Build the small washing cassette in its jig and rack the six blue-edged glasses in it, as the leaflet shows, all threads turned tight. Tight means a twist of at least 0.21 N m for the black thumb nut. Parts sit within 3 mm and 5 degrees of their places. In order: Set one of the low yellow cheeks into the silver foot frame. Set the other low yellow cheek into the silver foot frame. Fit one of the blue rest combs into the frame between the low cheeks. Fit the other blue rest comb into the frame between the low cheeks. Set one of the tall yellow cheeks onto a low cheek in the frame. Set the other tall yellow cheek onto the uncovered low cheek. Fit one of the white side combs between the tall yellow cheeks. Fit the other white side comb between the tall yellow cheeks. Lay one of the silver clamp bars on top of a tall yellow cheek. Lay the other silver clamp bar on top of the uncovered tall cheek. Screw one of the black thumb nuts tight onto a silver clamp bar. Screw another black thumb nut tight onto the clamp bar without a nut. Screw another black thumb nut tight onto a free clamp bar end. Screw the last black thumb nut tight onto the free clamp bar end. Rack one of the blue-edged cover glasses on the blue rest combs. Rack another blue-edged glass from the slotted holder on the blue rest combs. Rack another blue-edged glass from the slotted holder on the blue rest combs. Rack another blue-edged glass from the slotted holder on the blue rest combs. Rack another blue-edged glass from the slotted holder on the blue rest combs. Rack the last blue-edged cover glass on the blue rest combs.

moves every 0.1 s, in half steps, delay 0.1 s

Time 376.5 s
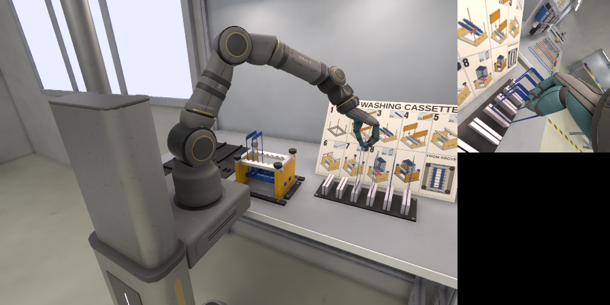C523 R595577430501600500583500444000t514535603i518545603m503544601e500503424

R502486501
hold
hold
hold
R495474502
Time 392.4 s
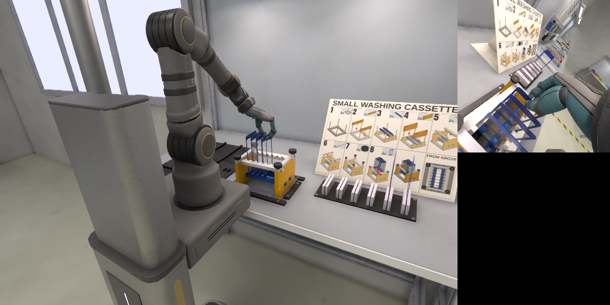C523 R525577459508599507589496455000t514535603i518548604m503546602e469492403

R554456475499502502500t500498500i500502500
R592466459497504503500t500495500i500502500m500503501
R627484443497506503500t499494501i500503500m500503502
R646498434497506503500t499494501i500503501m500503503
R654504429497506503500t499495501m500503502
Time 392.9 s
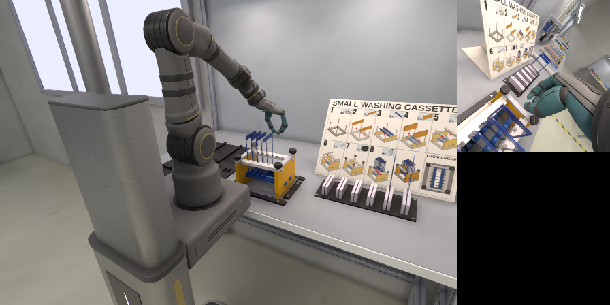C523 R536571454506600506589497454008t513530603i518551604m503550603e469492402

R657508428497508503500
R658510426497508503500
R658510426497508503500
R660510427497506503500
R659510429497506503500
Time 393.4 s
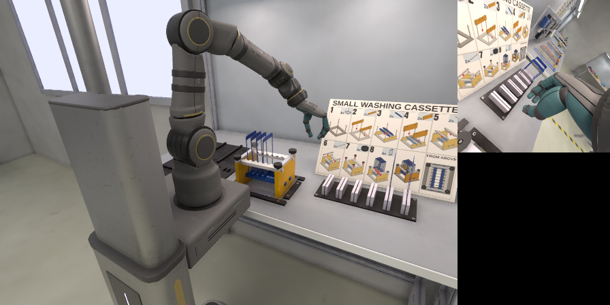C523 R565573440503600504586499450015t513526604i518553605m503553605e479493411

R659510429497506503500
R657512428497506501500
R654512429497506501500
R649514431497506501500
R627520441497506501500
